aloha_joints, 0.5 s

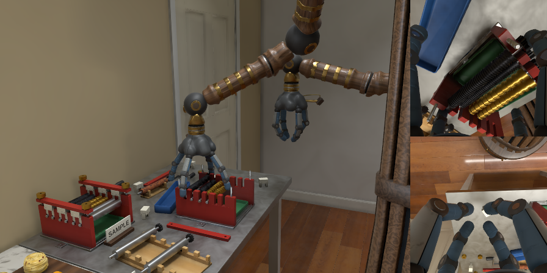R joints -58 -5 31 110 2 -105 -44, 464 -76 981, 0 -1 -100, 32 95 -1, 31, tips 0 -25 178, 26 0 179, 0 26 178, -26 0 179. L joints -47 51 121 86 -49 -64 59, 541 316 860, -1 1 -100, 48 -88 -1, 195, tips 0 107 179, 115 0 177, 0 -107 180, -116 0 177. Torso joints 669. Base. Camera -462 944 1309, 81 -54 -23, -56 -83 -3
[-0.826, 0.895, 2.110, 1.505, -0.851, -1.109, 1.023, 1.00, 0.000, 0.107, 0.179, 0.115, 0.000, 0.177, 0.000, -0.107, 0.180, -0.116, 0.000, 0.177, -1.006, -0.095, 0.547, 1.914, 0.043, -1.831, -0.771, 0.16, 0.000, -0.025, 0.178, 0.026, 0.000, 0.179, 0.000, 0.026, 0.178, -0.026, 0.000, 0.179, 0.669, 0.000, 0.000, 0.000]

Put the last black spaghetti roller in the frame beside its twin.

[-0.819, 0.876, 2.114, 1.469, -0.835, -1.083, 1.030, 0.92, 0.000, 0.084, 0.184, 0.115, 0.000, 0.177, 0.000, -0.070, 0.186, -0.116, 0.000, 0.177, -1.006, -0.095, 0.547, 1.913, 0.043, -1.831, -0.772, 0.16, 0.000, -0.026, 0.178, 0.027, 0.000, 0.179, 0.000, 0.025, 0.178, -0.026, 0.000, 0.179, 0.669, 0.000, 0.000, 0.000]
